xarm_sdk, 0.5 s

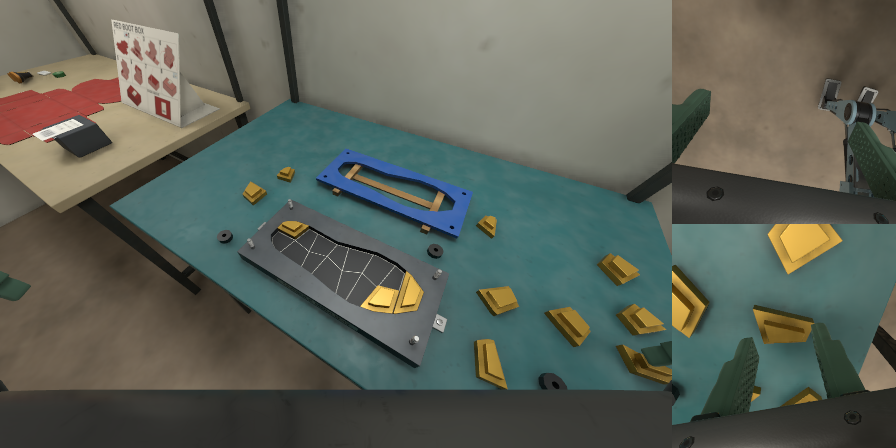R 253 -447 51, -1 -1 -100, -17 -98 1, 43. L 317 452 127, -1 0 -100, 0 -100 0, 110. Base. Head 0 52. Camera 211 0 387, 62 0 -78, 0 -100 0
right.set_servo_cartesian([252.6, -447.1, 50.8, 179.2, 0.7, -10.1])
right.set_gripper_position(333)
left.set_servo_cartesian([316.6, 451.6, 126.7, -179.8, 0.4, 0.2])
left.set_gripper_position(850)
base.move(0.0, 0.0, 0.0)
head.move(0.0, 51.6)

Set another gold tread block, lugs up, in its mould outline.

right.set_servo_cartesian([253.8, -447.5, 26.2, 179.2, 0.8, -10.1])
